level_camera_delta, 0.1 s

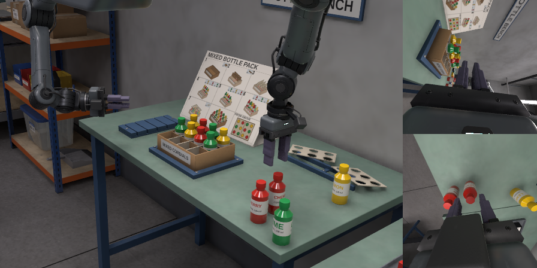R 215 548 1216, 0 100 0, 80 0 61, 44. L -247 535 1630, 100 0 5, 0 -100 0, 14. Base. Camera 704, 1 37 93, 100 -3 0

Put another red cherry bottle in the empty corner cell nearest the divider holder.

R508517488500500500500 L500500500 B500500500
